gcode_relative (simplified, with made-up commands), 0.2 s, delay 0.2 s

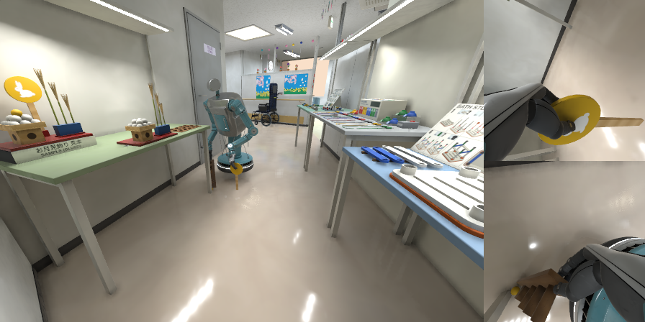R 305 -109 269, 39 66 -64, -44 -47 -76, 7, tips 14 32 125, 22 53 125, 4 55 126. L 339 381 337, -22 43 -88, -87 -49 -2, 4, tips 15 -35 124, 21 -53 126, 5 -54 125. Base. Camera 1411 1564 1036, -65 -67 -37, -71 70 -1

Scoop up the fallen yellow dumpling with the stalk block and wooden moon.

T1 G91 G1 X1.5 Y2.2 Z0.0 A0.0 B0.0 C0.0 S0.0
T2 G91 G1 X0.0 Y0.0 Z0.0 A0.0 B0.0 C0.0 S0.0
